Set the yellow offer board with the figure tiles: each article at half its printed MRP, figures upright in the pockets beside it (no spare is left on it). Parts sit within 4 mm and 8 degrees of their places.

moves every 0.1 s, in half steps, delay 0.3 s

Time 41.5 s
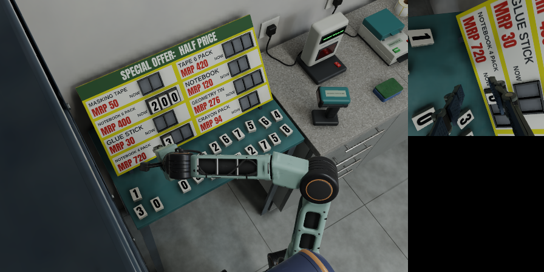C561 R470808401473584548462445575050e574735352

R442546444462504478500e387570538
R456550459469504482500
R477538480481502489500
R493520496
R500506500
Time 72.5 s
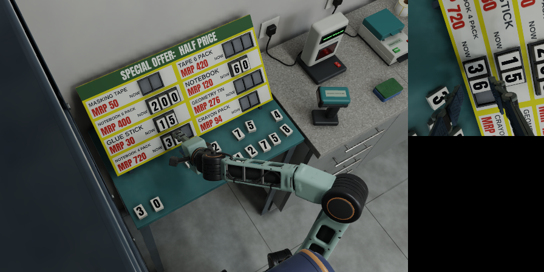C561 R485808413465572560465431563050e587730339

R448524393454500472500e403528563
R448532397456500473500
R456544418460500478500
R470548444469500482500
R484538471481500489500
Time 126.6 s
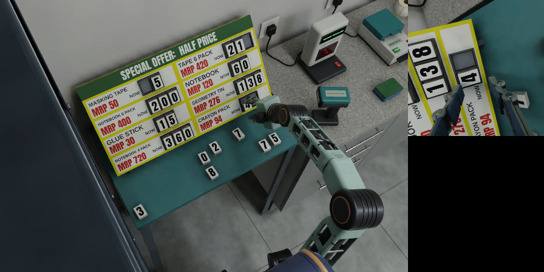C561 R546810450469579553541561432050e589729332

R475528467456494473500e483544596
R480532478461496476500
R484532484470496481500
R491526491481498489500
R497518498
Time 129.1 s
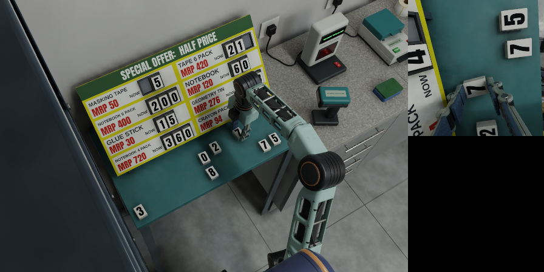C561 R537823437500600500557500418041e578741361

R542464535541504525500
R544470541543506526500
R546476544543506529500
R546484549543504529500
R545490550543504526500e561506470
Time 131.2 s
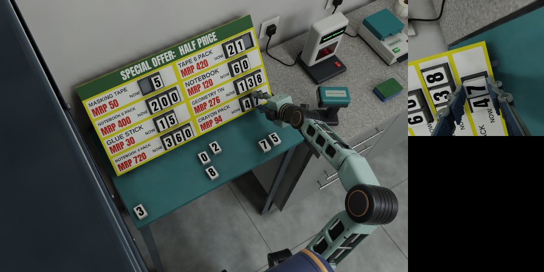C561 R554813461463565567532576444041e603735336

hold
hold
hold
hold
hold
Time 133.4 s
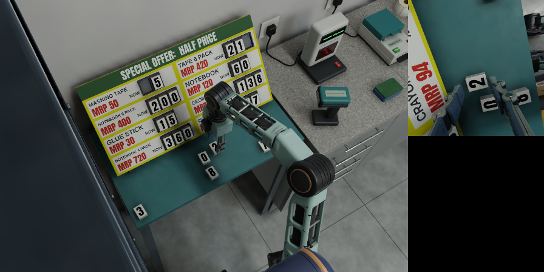C561 R515820423501600500548499412050e570737356

hold
R500510500
R500518500
R500522500
R500520500
R500514500
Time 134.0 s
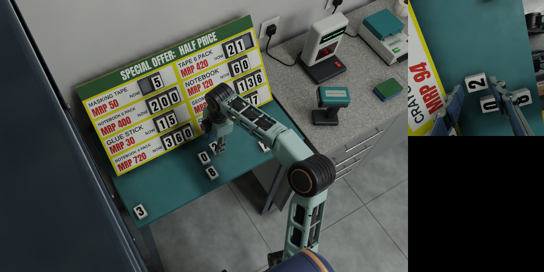C561 R515821423500600500548500412050e570737356

R500506500500500500482
R500502500
R500502500
hold
hold
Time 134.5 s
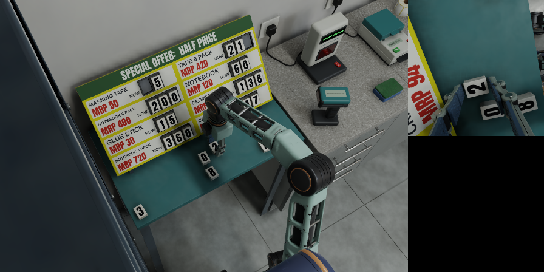C561 R516826423500600500548500412050e570738357

hold
hold
R500480500e504500500
R497456501502500501500
R486436504509500505500
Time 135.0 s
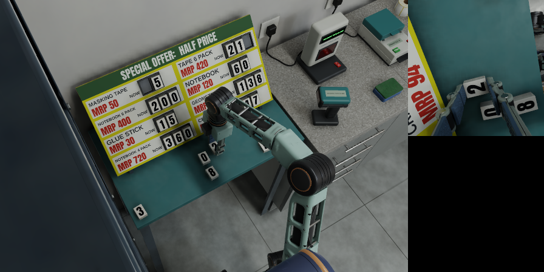C561 R516826423500600500548500412041e570738357

R468426507517500510500
R452420512526500515500
R437416518530498517500
R429416520531498518500e491482463
R426420522531500518500
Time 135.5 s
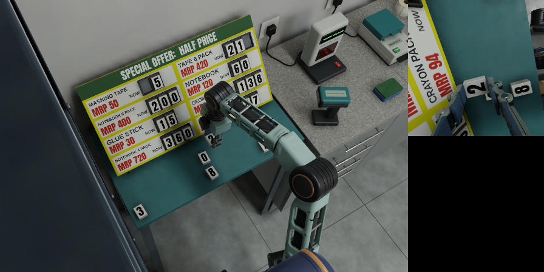C561 R511811425495599509548510413041e570734352

R425422524531500518500
R422424525531498518500
R423428528531498518500
R420430528531500518500
R415432533533500519500
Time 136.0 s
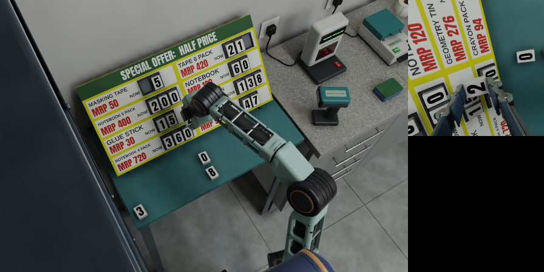C561 R491789431480591537544542421041e567729342

R418442536531498518500
R426462539527498517500
R439482539523500515500
R461496529516500509500
R485506515
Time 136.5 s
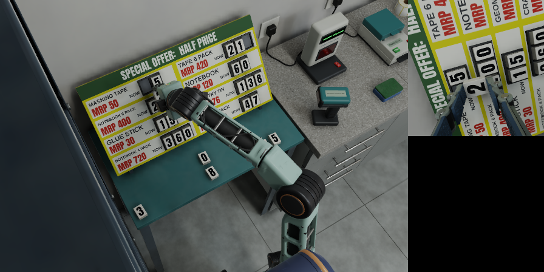C561 R469771440466572560536569437041e560729341

hold
hold
hold
hold
R496506507e499506513
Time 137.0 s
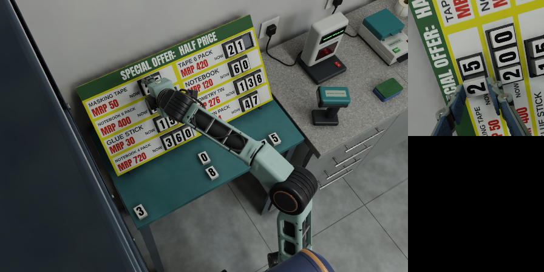C561 R462770445462565566532576444041e557731344

R492512514501502498500e496510519
R493516517
R493512512
R496506507
R498504503500500500510
R499502502500500500509
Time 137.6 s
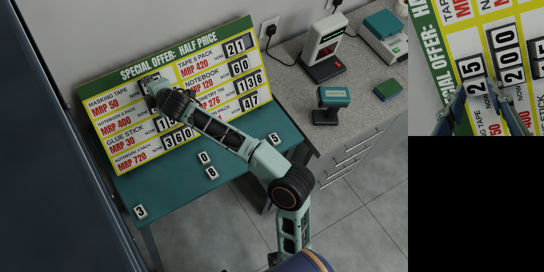C561 R460773447464565567533576444041e556732347

hold
hold
R500500500
hold
hold
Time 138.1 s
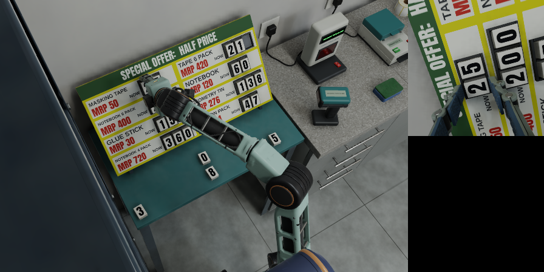C561 R460774448464565567532576444050e555733348

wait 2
R507488488
R516480475498500499500
R537490459488500493500
R555516446476502489500
R571542439468502484500
R581562438462502481500
R581578442461502480500
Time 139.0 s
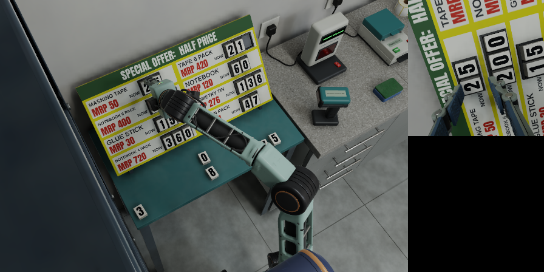C561 R466772441466570563535572439050e558731344

R581586445459502479500e523502508
R579588446459502479500e521506519
R577590452461502480500e516510525
R572594453461502480500e511516534
R567598458462502478500e508520543
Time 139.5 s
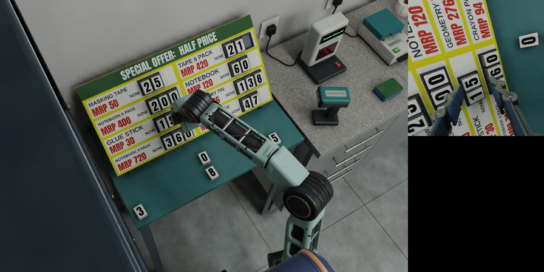C561 R487791425480591536542541419050e564728339

R555594467465502480500e504524550
R536578477474502485500e499526550
R520552488484502491500
R505524496
hold
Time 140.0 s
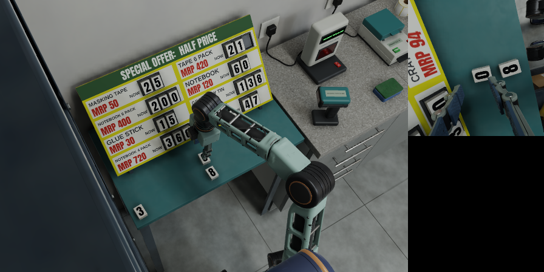C561 R504815414497600504545505411050e567732348

R500502500
hold
hold
R500510500
R500518500
R500522500
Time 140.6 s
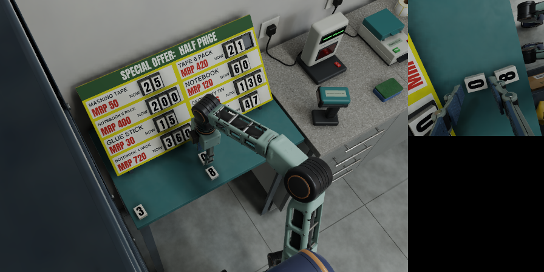C561 R506821413500600500544500410050e567735352

R500520500
R500514500
R500508500500500500482
hold
R500502500
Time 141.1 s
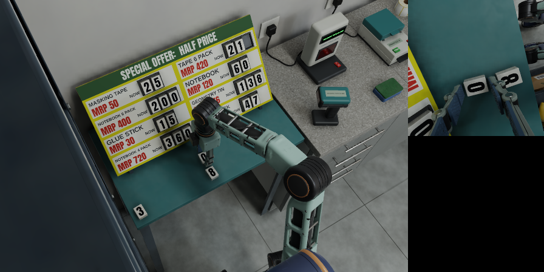C561 R506825413500600500544500410050e567735353

hold
hold
R502480501
R503456504
R513440519507500504500
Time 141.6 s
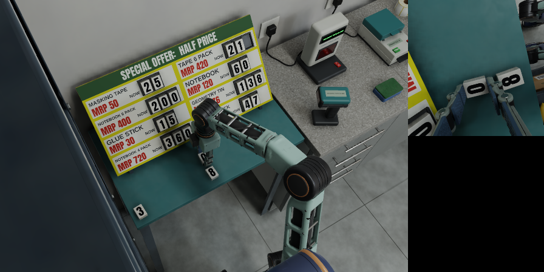C561 R506826413500600500544500410041e567735353

R525436537514500508500
R535432556519498511500e527484469
R543432570523498513500e528488474
R547434579524498514500e526490478
R547438579524498514500e525494484
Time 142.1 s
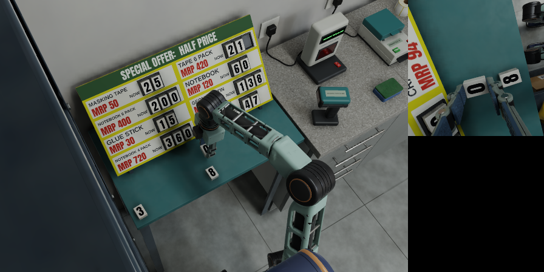C561 R509814417497600505544506410041e569732348

R550438583525500512500
R550440583524500511500
R549442585525498512500
R550446587525498512500
R550446587525498512500
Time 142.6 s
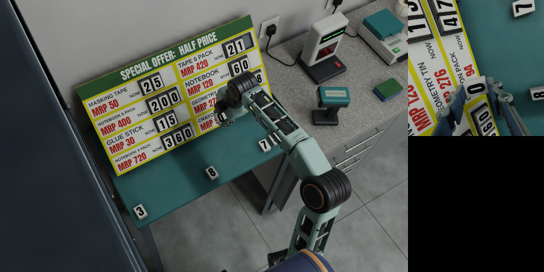C561 R521796438484595526543531415041e576730343

R549448589524500514500
R548448591526500515500e534522528
R546452590525498512500e536526534
R546454594525498512500
R543458595525500512500
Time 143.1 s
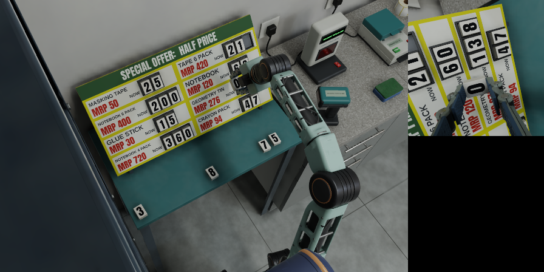C561 R535781462473584546540553425041e583733347

R533474589524500511500
R520488575520500509500
R505500549513500505500
R498504520
R495504504
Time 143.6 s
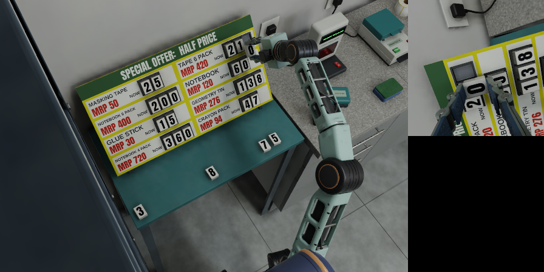C561 R546770485465571561534571438041e590743360

hold
hold
hold
R496508507
R492514514
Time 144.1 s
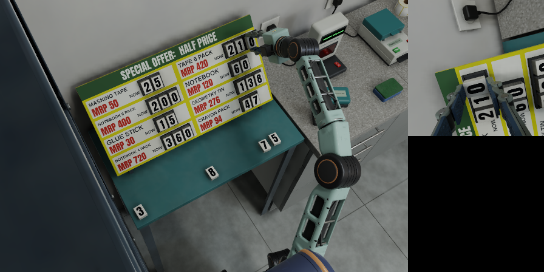C561 R547771494462564567532576444041e591746363

R491516516
R493512512
R496508507
R498504503500500500510
R499500502498500499509
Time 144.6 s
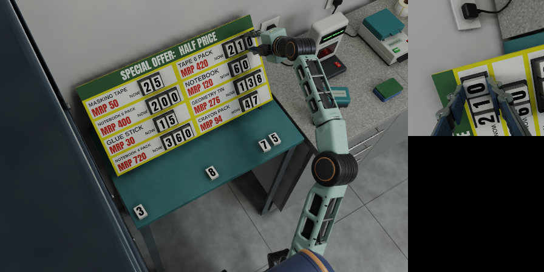C561 R546773496462565566532576444041e590747365

R499502502
hold
hold
hold
hold
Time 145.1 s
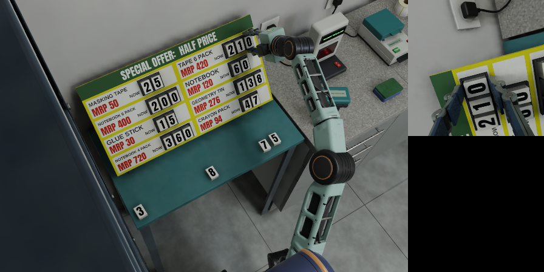C561 R545774497463565566533576443050e589749367

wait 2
R506488490
R514476476500500500530
R522460460
R528450449
R532432442e517472452
R532422442
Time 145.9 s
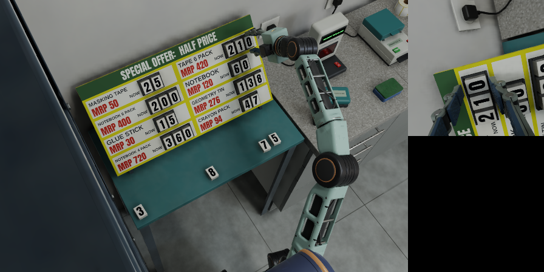C561 R547771494463565566532576444051e590747364

R525428455
R517440466
R510466483
hold
hold
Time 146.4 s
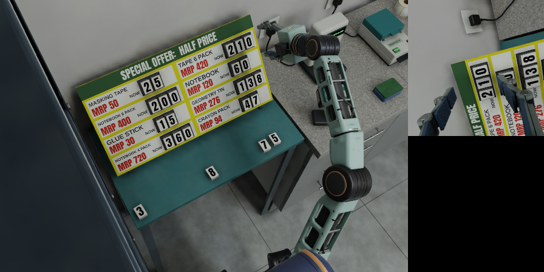C561 R555752479463565566532576444080e593739352

hold
hold
hold
hold
hold
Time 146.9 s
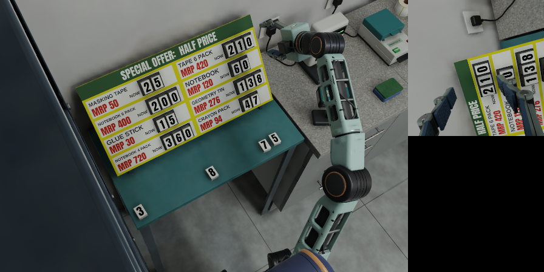C561 R556749478463565566533576443080e592738352

hold
hold
hold
hold
hold
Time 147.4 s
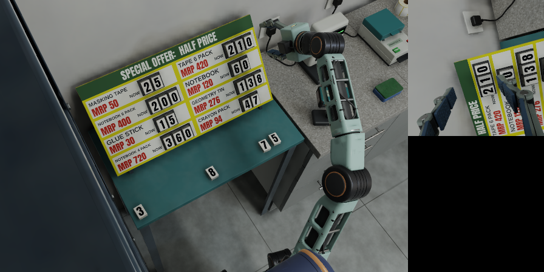C561 R556749478463565566532576443080e592738352

done
